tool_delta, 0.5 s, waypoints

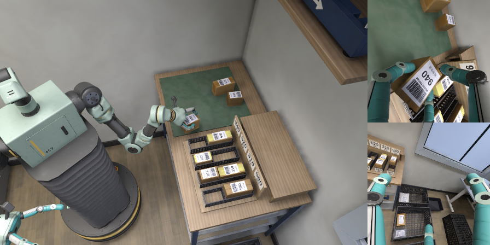R -399 834 166, 93 35 -11, -13 5 -99, 142, tips 0 -82 147, 71 41 147, -71 41 147. L 32 1152 804, 64 67 37, 58 -74 33, 55, tips 0 33 146, 33 -18 147, -32 -18 147. Base. Camera 1317, -1 83 56, 100 1 0

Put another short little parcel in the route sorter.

R500500500500500500500m500500500 L406513479500476521484t500500500i479505494m518505494 B500500500
